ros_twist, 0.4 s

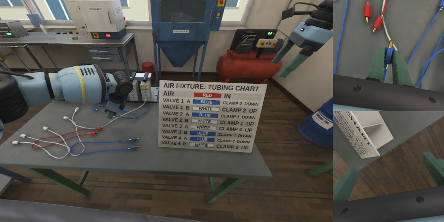R 621 -363 1190, 6 17 -98, 95 -31 0, 110. L 559 323 942, -4 50 -87, 100 10 1, 15. Base. Head 5 44. Camera 168 7 1371, 72 6 -69, 9 -100 0

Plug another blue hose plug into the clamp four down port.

right_twist: {linear: {x: 0.000, y: 0.000, z: 0.000}, angular: {x: 0.00, y: 0.00, z: 0.00}}
right_gripper: {position: 0.110}
left_twist: {linear: {x: 0.084, y: -0.083, z: 0.077}, angular: {x: 0.00, y: 0.00, z: -1.14}}
left_gripper: {position: 0.000}
cmd_vel: {linear: {x: 0.000, y: 0.000}, angular: {z: 0.000}}
head: {pan: 0.00, tilt: 0.00}
